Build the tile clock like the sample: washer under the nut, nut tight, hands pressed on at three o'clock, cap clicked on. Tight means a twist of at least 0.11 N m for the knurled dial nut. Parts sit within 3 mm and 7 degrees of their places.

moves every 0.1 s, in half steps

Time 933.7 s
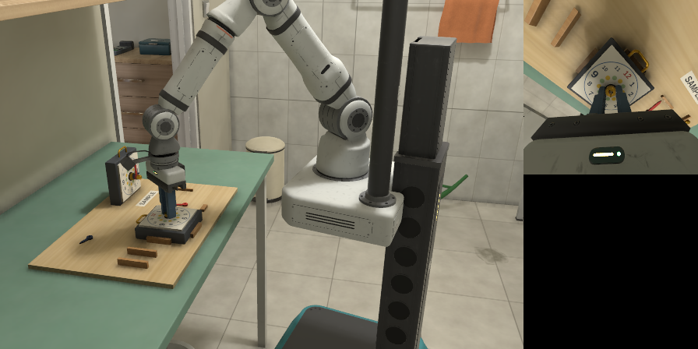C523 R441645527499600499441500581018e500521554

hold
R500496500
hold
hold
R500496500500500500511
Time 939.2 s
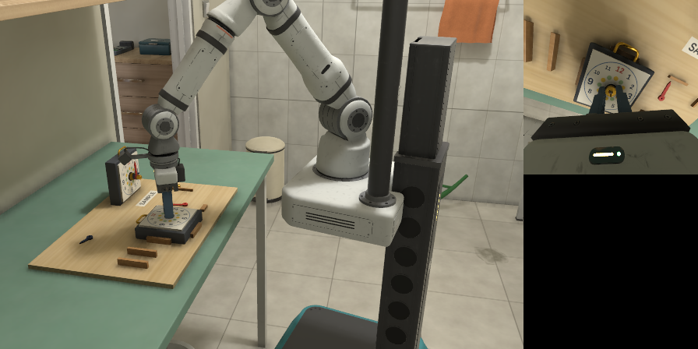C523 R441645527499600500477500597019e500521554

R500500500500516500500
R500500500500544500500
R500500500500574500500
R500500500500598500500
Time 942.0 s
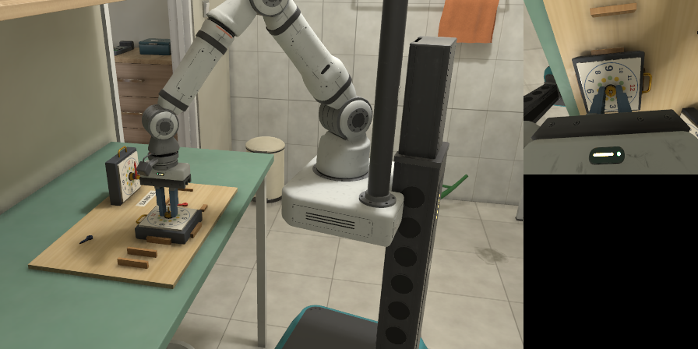C523 R441645526500600499407500536019e500521554

R500498502500606500500
R500498502500590500500
R500498500502564500500
R500498500502532500500
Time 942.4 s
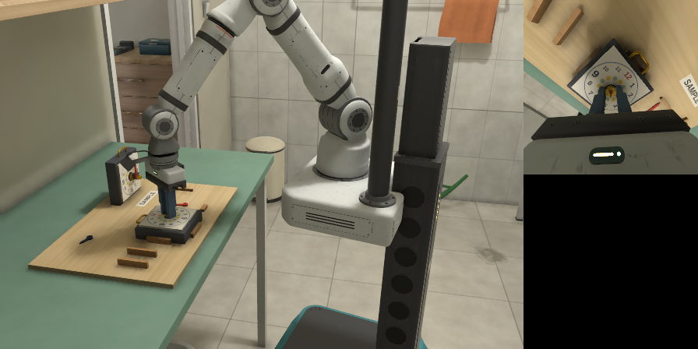C523 R441645527500600500441500581019e500521554

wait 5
R502496500
hold
hold
R502496500500500500510
hold
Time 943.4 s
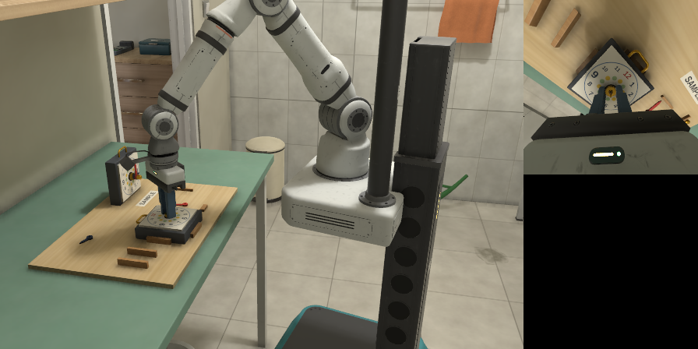C523 R441645527500600500442500581019e500521554

hold
hold
hold
hold
R500500500500484500500
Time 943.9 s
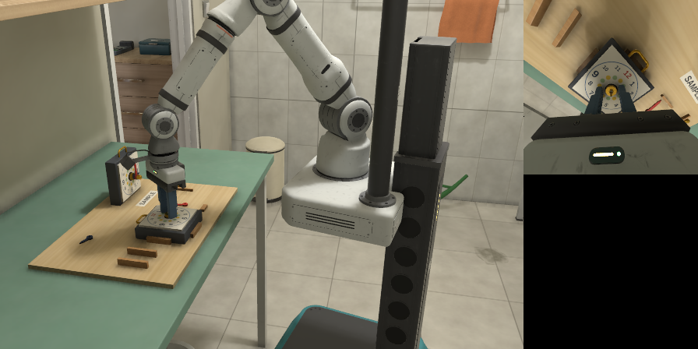C523 R441645526500600500442500581029e500520554

R500500500500456500500
R500500500500426500500
R500500500498402500500
R500500500498390500500
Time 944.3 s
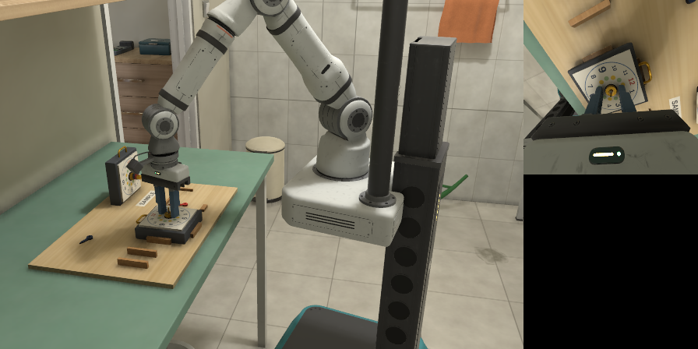C523 R441645526500600499411500545029e500521554

R500500502500386500500
R500500500500386500500
R500500500500384500500
R500498500500384500500
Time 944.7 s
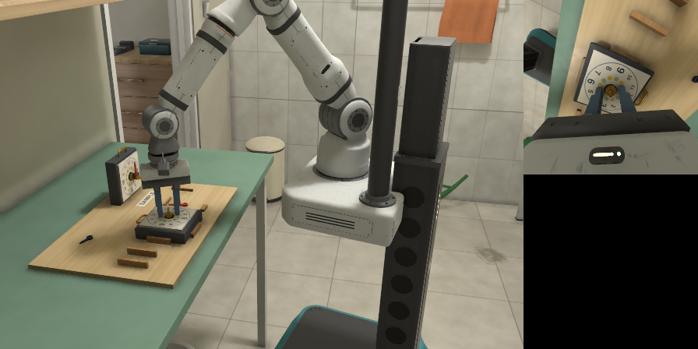C523 R441645527500600500406500466029e500521554

R500498500500386500500
R500500500498386500500
R500500500498386500500
R500500500500394500500
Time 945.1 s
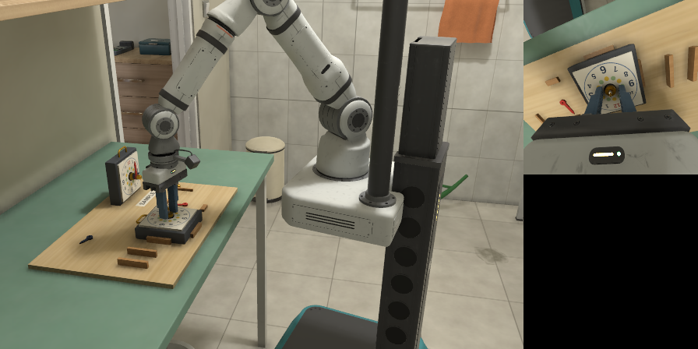C523 R441645527500600499461499408029e500520554

R500500500500408500500
R500500500500436500500
R500498502500470500500
hold
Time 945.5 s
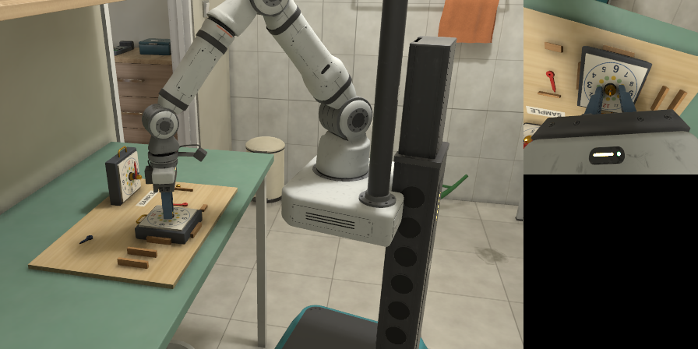C523 R441645527500600499507499400029e500520554

R500500500
R500500500500500500500
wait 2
R500502500500500500471
R502502500500508500500
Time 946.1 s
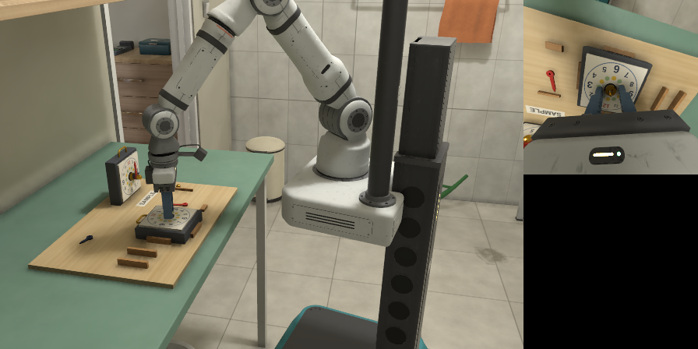C523 R441645527500600499507499400029e500520554

R502502500500542500500
R500500500500578500500
R500500500500598500500
R500500500500604500500
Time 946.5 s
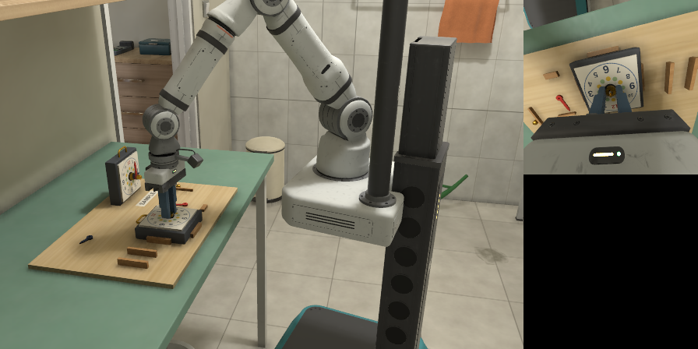C523 R441645527499600499454499411019e500520554

R500500500500604500500
R500500500500604500500
R500500500502604500500
R500500500502604500500
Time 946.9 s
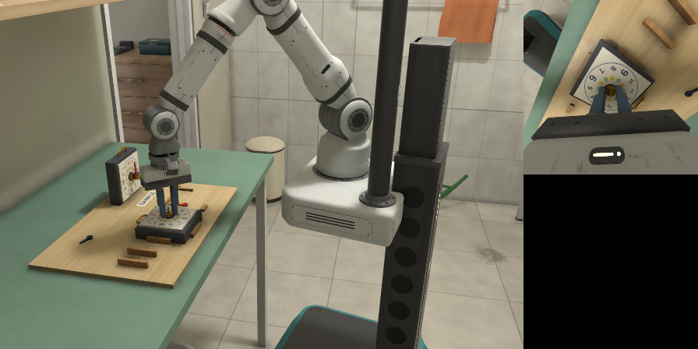C523 R441645526499600500406499466019e500520554

R500500500500492500500
hold
hold
hold
hold
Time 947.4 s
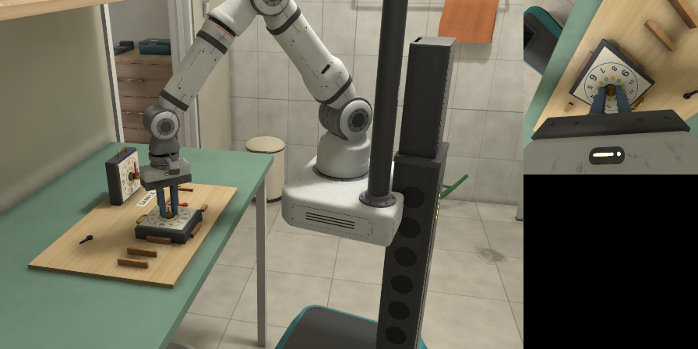C523 R441645527499600499411499454018e500520554

R500500500500522500500
R500500500500540500500
R500500500500532500500
R500500500500514500500
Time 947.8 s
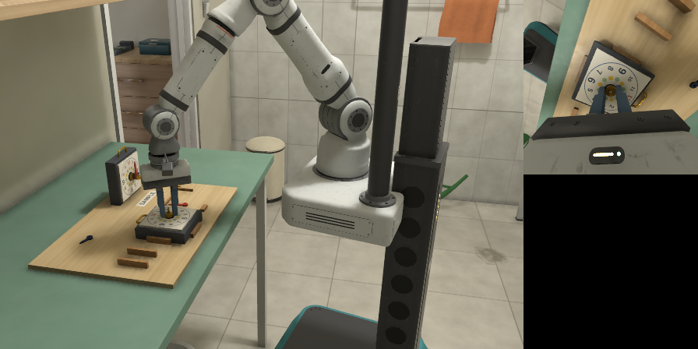C523 R441645527499600500405499470019e500521554

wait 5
R500502500
hold
hold
R500502500500526500500
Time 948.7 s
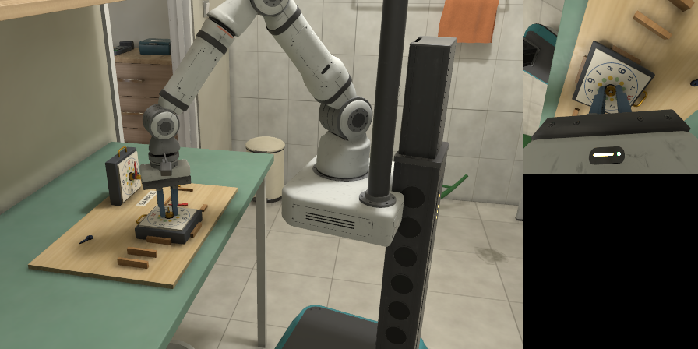C523 R441645527499600500404499471019e500521554

R500502500500544500500
R500502500500536500500
R500500500500516500500
hold
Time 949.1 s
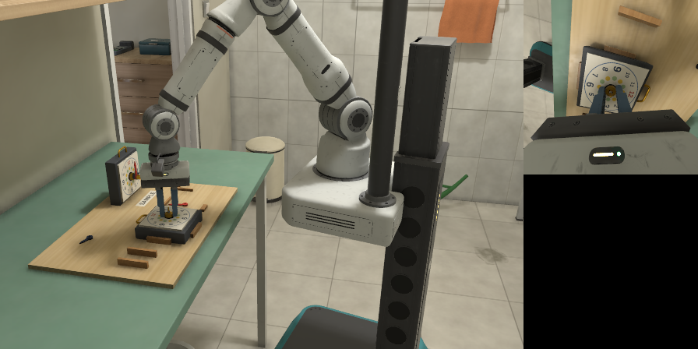C523 R441645526499600500400499492019e500521554

hold
R500500500500524500500
R500500500500544500500
R500500500500536500500
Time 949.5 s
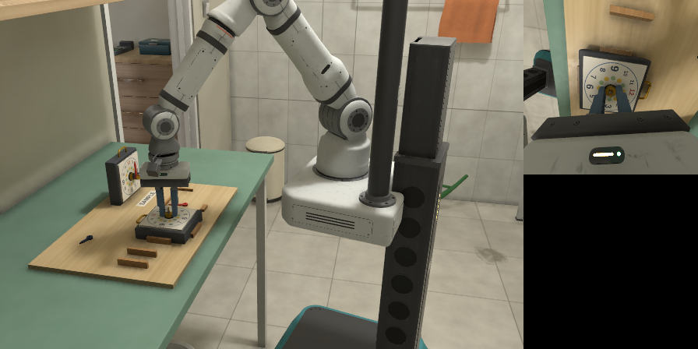C523 R441645526499600500400499507019e500521554

R500500500500516500500
hold
hold
R500500500500534500500
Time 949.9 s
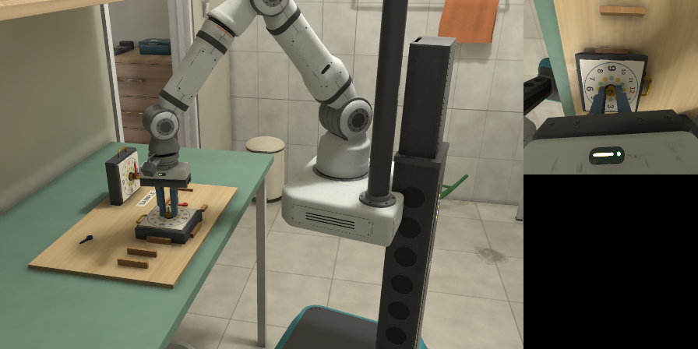C523 R441645526499600500401499514018e500521554

R500500500500562500500
R500500500500552500500
hold
hold
